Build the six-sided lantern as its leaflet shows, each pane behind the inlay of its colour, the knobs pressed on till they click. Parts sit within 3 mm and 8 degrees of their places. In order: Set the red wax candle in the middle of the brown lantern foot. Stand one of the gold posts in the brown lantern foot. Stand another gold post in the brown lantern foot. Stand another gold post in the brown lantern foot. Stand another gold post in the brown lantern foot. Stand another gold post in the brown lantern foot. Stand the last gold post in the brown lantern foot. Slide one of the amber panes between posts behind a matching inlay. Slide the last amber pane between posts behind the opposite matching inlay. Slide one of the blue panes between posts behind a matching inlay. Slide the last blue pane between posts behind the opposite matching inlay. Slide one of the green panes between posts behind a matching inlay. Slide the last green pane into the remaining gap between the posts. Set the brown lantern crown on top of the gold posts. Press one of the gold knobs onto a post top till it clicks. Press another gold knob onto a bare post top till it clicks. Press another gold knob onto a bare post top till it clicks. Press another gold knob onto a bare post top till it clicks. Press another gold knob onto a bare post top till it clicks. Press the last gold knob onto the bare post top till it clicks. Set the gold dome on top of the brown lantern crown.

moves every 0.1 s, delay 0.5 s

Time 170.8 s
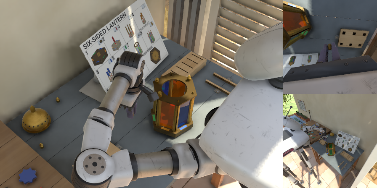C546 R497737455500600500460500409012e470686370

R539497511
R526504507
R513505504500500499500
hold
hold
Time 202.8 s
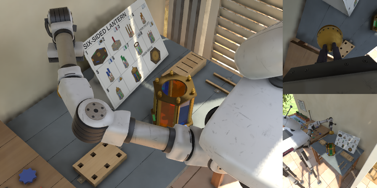C546 R442718479500600499599500515017e469675395

R534491501500481500500
R534492501500481500500
R533493500500481500500
R533493500500481500500e503494501
R534493500500480499500e500501503
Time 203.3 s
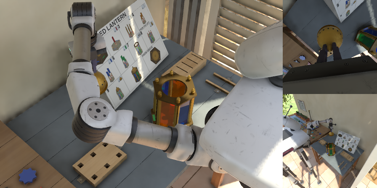C546 R461713479500600499585500552017e471669392

R534494501500480499500e501499504
R533494501500481500500e499501507
R534494501500481500500e500500508
R534496501500481500500e503493507
R534497500500481500500e503495508
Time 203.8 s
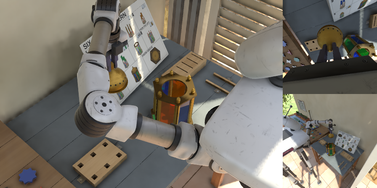C546 R478709480500600499565501576017e473665392

R534496500500481500500e501499512
R534497501500481499500e499504514
R534499501500480499500e499503515
R534500500500480500500e502498515
R534502500500481500500e502500517
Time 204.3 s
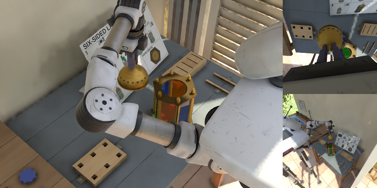C546 R498707480500600500530500595017e474663396

R534504501500481500500e503500517
R532508501500481500500e503499517
R529511501500482500500e501504518
R520513500500485499500e499507513
R510514500500489499500e499505506
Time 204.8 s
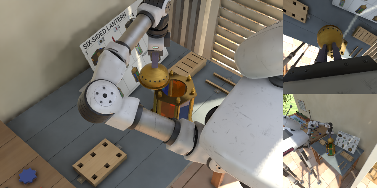C546 R516706481500600500494500600017e474664403

R504508500
hold
R500499500500500500500
hold
R500500500
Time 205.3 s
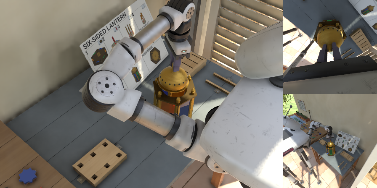C546 R528713481501600500465501594017e474665411

R501502500
R502504500500500501500
R501506500
R500507500
R500509500
R500509500
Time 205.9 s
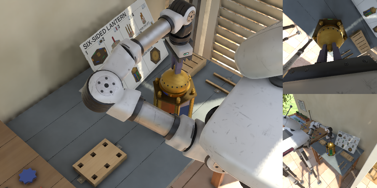C546 R529713481501600499464501593017e475665411

R500506500
hold
hold
R500501500500500500523
hold
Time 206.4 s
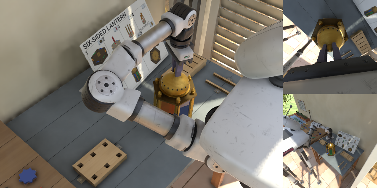C546 R529718481500600499464501593017e474666411

hold
hold
hold
hold
hold
hold
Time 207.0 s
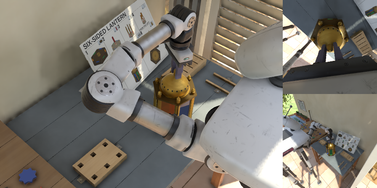C546 R529718481500600499464501593037e474666411

R500488500
R500475500500500500505
R501466498
R504463494500500500529e506487497
R509465483e505488492
R515469473500500500540
R519472467500500500537
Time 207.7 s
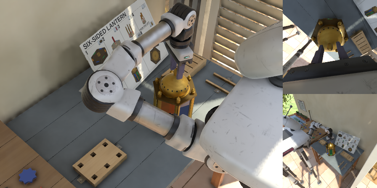C546 R529712481500600499464501593040e475664411

R520473466499500500536
R516479472
R511486480
R505493489
hold
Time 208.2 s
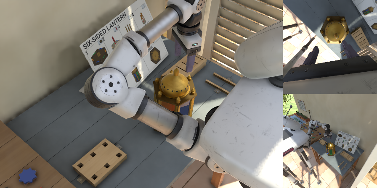C546 R535695471500600500464500593089e478657405

hold
hold
hold
hold
hold
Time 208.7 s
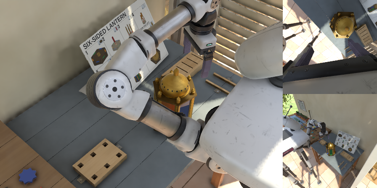C546 R540689462500600499464501593110e480653401

hold
hold
hold
hold
hold
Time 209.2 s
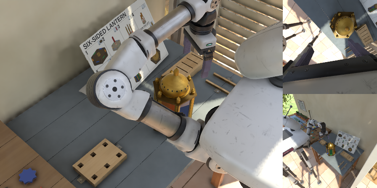C546 R540689462500600499464501593110e480653401

hold
hold
hold
hold
hold
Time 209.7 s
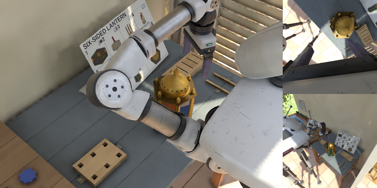C546 R540689462500600499464501593110e480653401

done
